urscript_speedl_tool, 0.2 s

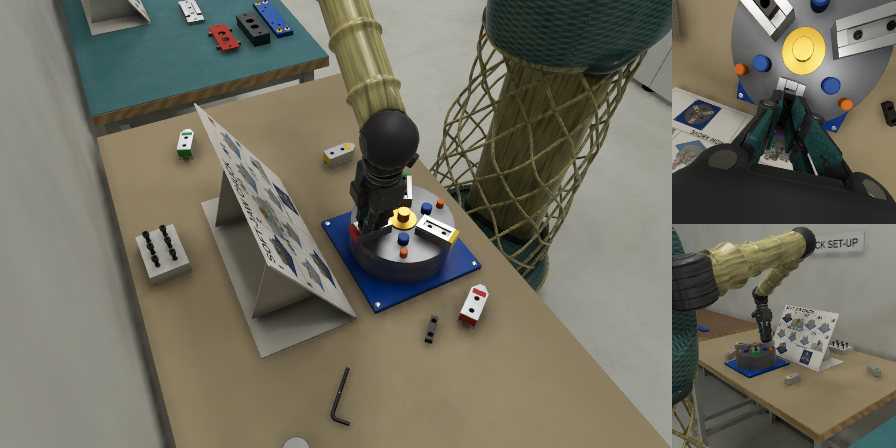R 74 695 609, -3 98 20, 43 20 -88, 14. Base. Camera 832, 1 76 65, 100 -1 0

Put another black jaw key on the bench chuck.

speedl(in_tool([-0.002, -0.004, 0.015, -0.43, -0.12, 0.00]), a=5)
rq_move(255)
set_base([0.000, 0.000, -0.01])
